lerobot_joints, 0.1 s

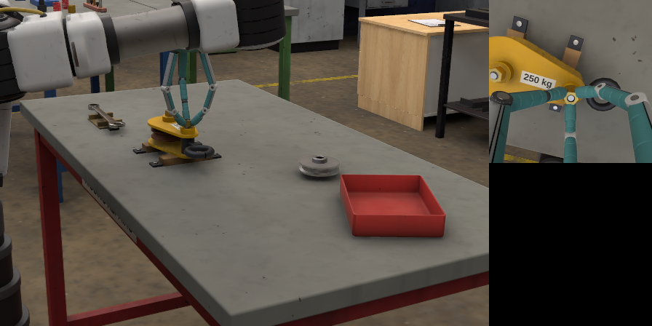R joints 105 8 -86 94 -82 94 0, 430 131 93, 0 0 -100, -7 -100 0, 11, tips 0 -11 199, 10 7 199, -11 6 199. Torso joints 261. Base. Camera 35 -1388 516, 31 90 -31, 95 -32 1
{"j1.pos": 105.0, "j2.pos": 8.0, "j3.pos": -86.4, "j4.pos": 93.5, "j5.pos": -81.6, "j6.pos": 94.3, "j7.pos": 0.3, "grip.pos": 6, "thumb_x.pos": 0.0, "thumb_y.pos": -11.1, "thumb_z.pos": 199.4, "index_x.pos": 10.4, "index_y.pos": 6.6, "index_z.pos": 199.3, "middle_x.pos": -10.9, "middle_y.pos": 6.2, "middle_z.pos": 199.3, "t1.pos": 260.7, "forward.pos": 0.0, "left.pos": 0.0, "turn_left.pos": 0.0}

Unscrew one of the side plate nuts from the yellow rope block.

{"j1.pos": 103.7, "j2.pos": 7.9, "j3.pos": -84.9, "j4.pos": 93.6, "j5.pos": -82.7, "j6.pos": 95.8, "j7.pos": -33.4, "grip.pos": 8, "thumb_x.pos": 0.0, "thumb_y.pos": 9.8, "thumb_z.pos": 191.1, "index_x.pos": -12.6, "index_y.pos": -9.4, "index_z.pos": 188.3, "middle_x.pos": 12.6, "middle_y.pos": -7.7, "middle_z.pos": 187.6, "t1.pos": 260.7, "forward.pos": 0.0, "left.pos": 0.0, "turn_left.pos": 0.0}
